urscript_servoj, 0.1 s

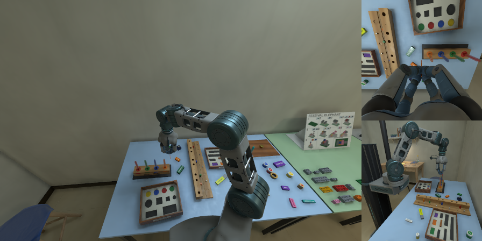R joints 37 -82 23 89 0 68 -1, 488 189 989, 0 0 -100, 71 71 0, 0, tips 0 -8 158, 7 0 158, 0 8 159, -10 0 158. Torso joints 585. Base. Camera 26 157 1570, 79 -6 -61, -8 -100 0
servoj([0.6517, -1.4267, 0.3973, 1.5547, 0.0017, 1.1920, -0.0142])
rq_move(255)
set_thumb([0.000, -0.008, 0.158])
set_index([0.007, 0.000, 0.158])
set_middle([0.000, 0.008, 0.159])
set_ring([-0.010, 0.000, 0.158])
set_torso([0.585])
set_base([0.000, 0.000, 0.0000])

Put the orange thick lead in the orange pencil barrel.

servoj([0.5696, -1.3816, 0.4301, 1.4739, -0.0008, 1.2377, 0.0252])
set_thumb([0.000, -0.002, 0.155])
set_index([0.002, 0.000, 0.155])
set_middle([0.000, -0.002, 0.153])
set_ring([-0.001, 0.000, 0.154])
